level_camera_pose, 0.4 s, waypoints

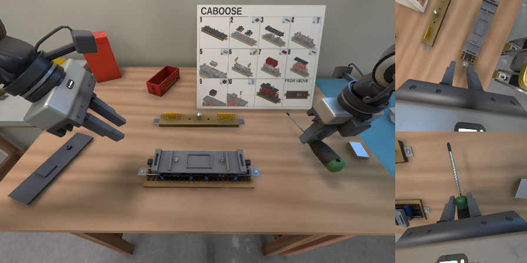R 284 321 269, -10 98 15, 99 8 15, 27. L -158 240 226, 44 89 15, 17 8 -98, 27. Base. Head 0 48. Camera 387, 0 74 67, 100 0 0
R571580317490598515599508515027 L460560307544589515517508402027 B500500500 E500500

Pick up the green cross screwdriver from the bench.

R548570322467594500593533487022 L478550307540582541543523413037 E498496
